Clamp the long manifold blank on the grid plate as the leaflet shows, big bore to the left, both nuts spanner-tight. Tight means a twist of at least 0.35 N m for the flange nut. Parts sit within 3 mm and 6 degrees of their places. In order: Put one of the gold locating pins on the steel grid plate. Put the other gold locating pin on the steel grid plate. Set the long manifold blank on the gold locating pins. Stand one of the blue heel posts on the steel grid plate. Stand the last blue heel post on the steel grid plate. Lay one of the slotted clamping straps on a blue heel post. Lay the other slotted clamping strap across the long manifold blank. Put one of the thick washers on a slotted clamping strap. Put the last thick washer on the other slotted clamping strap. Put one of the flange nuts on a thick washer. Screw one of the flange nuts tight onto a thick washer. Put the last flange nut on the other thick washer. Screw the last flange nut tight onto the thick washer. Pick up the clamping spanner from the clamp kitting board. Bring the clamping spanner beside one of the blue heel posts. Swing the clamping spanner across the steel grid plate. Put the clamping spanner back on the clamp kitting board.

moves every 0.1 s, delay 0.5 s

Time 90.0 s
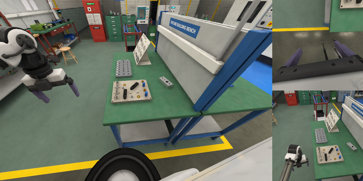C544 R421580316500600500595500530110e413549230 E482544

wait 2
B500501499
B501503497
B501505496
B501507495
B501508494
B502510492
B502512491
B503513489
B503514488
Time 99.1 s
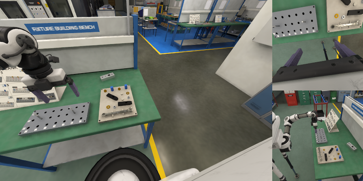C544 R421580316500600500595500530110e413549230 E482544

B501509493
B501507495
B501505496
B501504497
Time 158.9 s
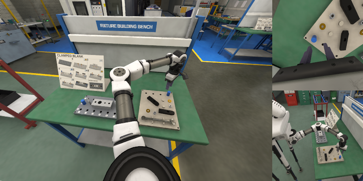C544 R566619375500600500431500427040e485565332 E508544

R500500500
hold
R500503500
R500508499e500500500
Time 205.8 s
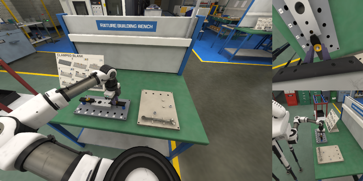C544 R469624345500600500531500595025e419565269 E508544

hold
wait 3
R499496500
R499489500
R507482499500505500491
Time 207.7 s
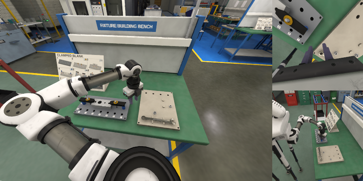C544 R502615339500600500575500566033e426560285 E508544

R526525496500509499500e517511520
R512528498
R504524499
R501516499
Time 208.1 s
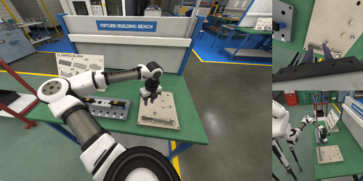C544 R525616335500600500593500538033e438559302 E508544

hold
R500502500
hold
hold
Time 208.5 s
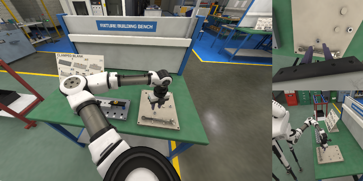C544 R535626333500600500596500526033e446563312 E508544

hold
R500506501
R500513501
R500519500500500501500
R500520500
R500517500
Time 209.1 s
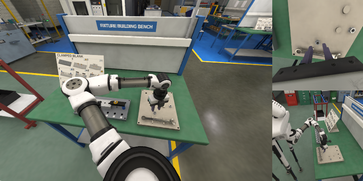C544 R535629333501600500596499527033e446565312 E508544

R500512500e501502501
R500506500e500499500
hold
hold
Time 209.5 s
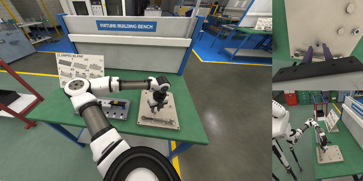C544 R535634333500600500596500527033e447568313 E508544

R500500500501499500467
hold
R500500500500500500500
hold
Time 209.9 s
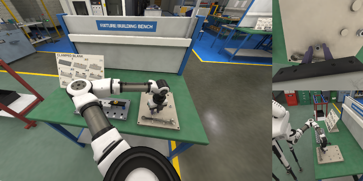C544 R535638333500600500596500527033e447569314 E508544

hold
hold
hold
hold
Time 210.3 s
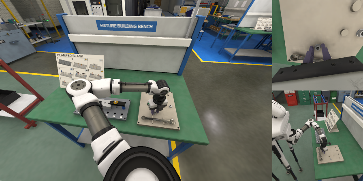C544 R535638333500600501596500527019e447569314 E508544

R500493500
R500485500500499500500
R500474500500495500500
R499465501500489500500
R493457502500482500500e495475489
R484455503500476500500e490472482
R469465504500473500500
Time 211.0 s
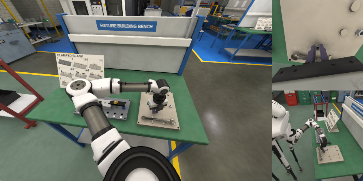C544 R535637333500600501596500527016e447569314 E508544

R455479506500473500500
R447492508500474500500
R446498509500476500500e470499459
R446500508500477500500e475499460
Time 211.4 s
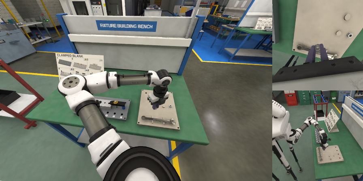C544 R533622334500600501589500545016e446562311 E508544

R445500508499477500500e477499460
R445501508499477501500
R445501508500477501500
R445501508500477501500
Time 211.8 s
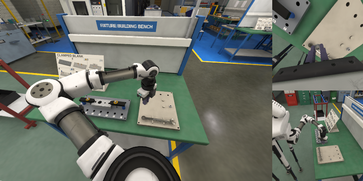C544 R515614336500600501567499575016e435557298 E508544

R445500508500477500500e489501469
R445500509500478500500e492499473
R445500509500478501500
R445500508500477501500
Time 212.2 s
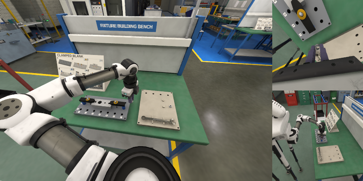C544 R493614340500600500539500592016e425557282 E508544

R446501508501477500500
R445501508501477500500e497500484
R445500508500477501500e498499489
R445499509500477501500e499499494
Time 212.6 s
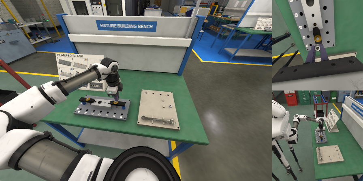C544 R470614344500600500508500600016e420558269 E508544

R446500509500477501500e499501496
R448502509501477501500e500501500
R455503508501479501500e500501502
R468506506500487501500
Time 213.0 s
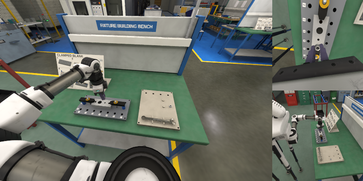C544 R447614347500600500475500597016e418559262 E508544

R482508503500495501500
R493507501
hold
hold
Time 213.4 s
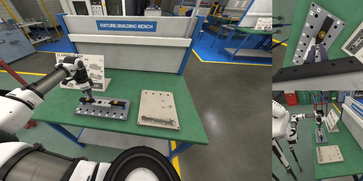C544 R426614351500600501445499583016e418559260 E508544

hold
R501502500500500499500
R501503500
R501505500500500499500
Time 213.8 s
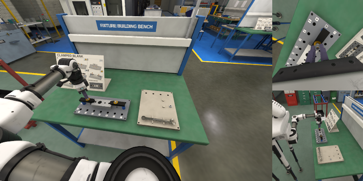C544 R419617352499600501438499579016e418561261 E508544

R500505500
R500505500
R500504500
R500504500
R500503500
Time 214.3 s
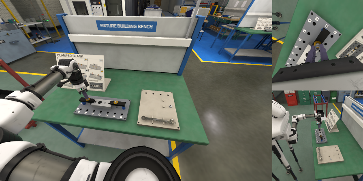C544 R419618352500600501438499579016e418561261 E508544

R500502500
hold
hold
hold
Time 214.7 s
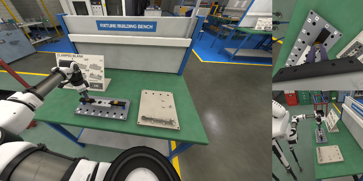C544 R419620352500600501438499579016e417563261 E508544

R501500500501522500500
R501500500501545500500e499505500
R501500500500556500500
R501500500500557500500e499506501
R501500500500557500500
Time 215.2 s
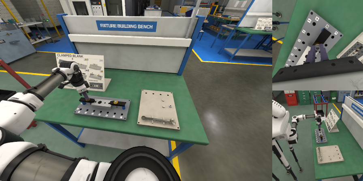C544 R419621352500600500438500579016e417563261 E508544

R501500500500557500500e499506501
R501500500500557500500
R501500500500557500500e499507500
R501500500500557500500
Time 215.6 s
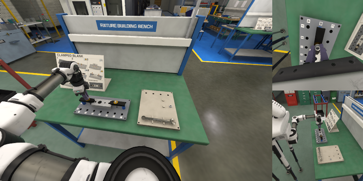C544 R419620352500600501483499598016e417565261 E508544

R501500499500557500500e499505499
R501500499500556500500
R501500499500556500500e500502501
R500500499500557500500
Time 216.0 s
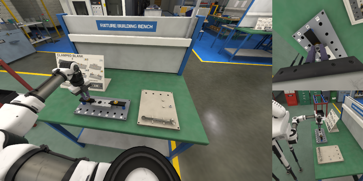C544 R419621352500600501559500581016e416568261 E508544

R500500499500557500500e500503501
R500500499500557500500
R500500499500556500500e499505499
R500500500500556500500
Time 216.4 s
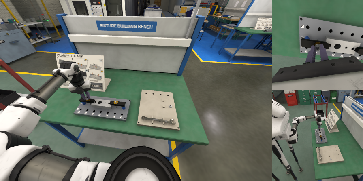C544 R419621352500600501599500515016e416571261 E508544

R500500500500557500500e500502501
R500500500500557500500
R500500500501556500500e500501500
R499500500501556500500
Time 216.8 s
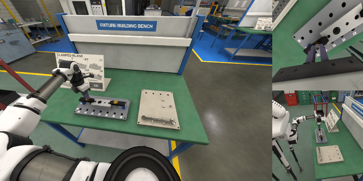C544 R419620352500600501579500439016e416571262 E508544

R499500500501556500500e500501501
R499500500500556500500
R500500500501557500500
R500500501501557500500e500502501
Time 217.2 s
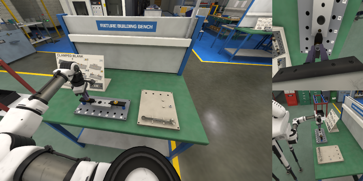C544 R419621352500600500511500401016e416574262 E508544

R500500501501553500500
R500500501500534500500
R500500501500514500500
hold
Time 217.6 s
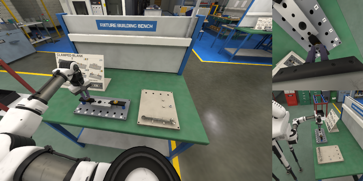C544 R419620352500600500437500422016e416574262 E508544

hold
R500500501501499500510
hold
hold
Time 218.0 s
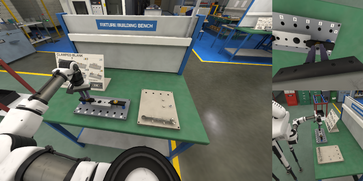C544 R419619352500600500402500480016e416575262 E508544

R500500501500500500500
R500500500500496500500
R500500500500477500500
R500500500500457500500e500498499
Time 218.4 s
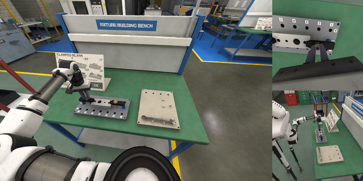C544 R419620352500600501402500482016e416575262 E508544

R500500500500446500500
R500500500500443500500e500496498
R500500500500443499500
R500500500500443500500e500496499
